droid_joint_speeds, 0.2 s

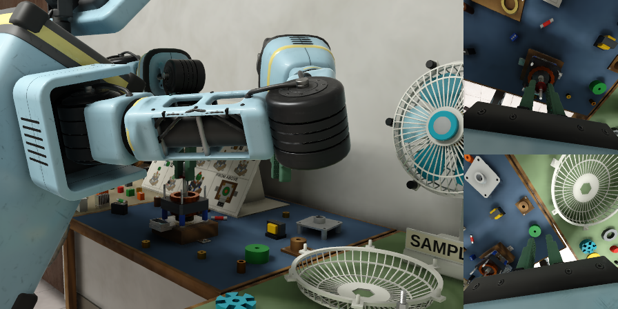R joints 131 71 -79 125 -77 104 -105, 399 -331 173, 0 0 -100, -34 -94 0, 22. L joints 132 1 -88 103 -79 90 -69, 366 -78 134, 0 0 -100, 15 -99 0, 22. Torso joints 341. Base. Camera -301 -998 371, 65 74 -17, 76 -65 1

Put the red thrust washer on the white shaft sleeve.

[0.00, 0.01, 0.00, 0.01, 0.00, 0.00, 0.00, 0.80, -0.16, -0.01, -0.17, 0.06, -0.20, -0.13, 0.04, 1.00, 0.000, 0.000, 0.000, 0.00]
